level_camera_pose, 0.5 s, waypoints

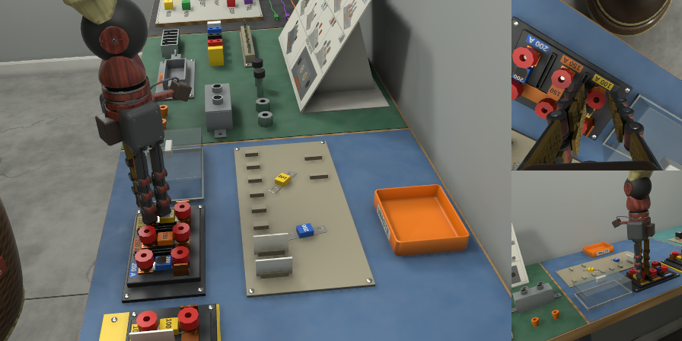R -189 526 676, 0 100 0, -62 0 79, 31. Camera 583, -2 57 82, 100 4 0
R453631419500600500438500579031

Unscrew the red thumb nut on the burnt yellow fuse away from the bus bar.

R453631419500600500438500579019
